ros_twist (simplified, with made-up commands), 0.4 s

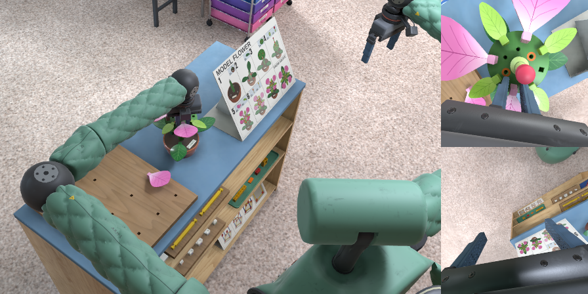R 493 -651 429, 0 0 -100, 0 100 0, 110. L 783 -113 175, 16 -7 -99, -40 -91 0, 22. Camera -77 450 1293, 48 -42 -77, -60 -80 5

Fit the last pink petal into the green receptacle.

right_twist: {linear: {x: 0.000, y: 0.000, z: 0.000}, angular: {x: 0.00, y: 0.00, z: 0.00}}
right_gripper: {position: 0.110}
left_twist: {linear: {x: 0.001, y: 0.001, z: 0.010}, angular: {x: 0.00, y: 0.00, z: 0.00}}
left_gripper: {position: 0.027}
